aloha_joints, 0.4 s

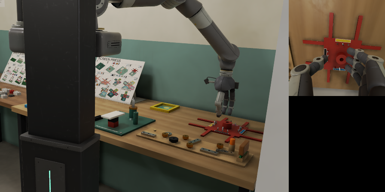R joints 33 76 -17 61 9 55 -57, 565 -463 897, -1 1 -100, 98 -21 -1, 56, tips 0 -40 176, 30 39 178, 0 39 178, -30 39 178. Torso joints 974. Base. Camera -848 -532 1267, 92 31 -22, 33 -94 5
[0.582, 1.322, -0.303, 1.066, 0.155, 0.955, -0.986, 0.37, 0.000, -0.040, 0.176, 0.030, 0.039, 0.178, 0.000, 0.039, 0.178, -0.030, 0.039, 0.178, 0.974, 0.000, 0.000, 0.000]

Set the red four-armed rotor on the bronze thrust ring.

[0.632, 1.471, -0.313, 0.809, 0.115, 1.059, -0.995, 0.39, 0.000, -0.043, 0.176, 0.030, 0.041, 0.178, 0.000, 0.040, 0.178, -0.030, 0.041, 0.178, 0.974, 0.000, 0.000, 0.000]
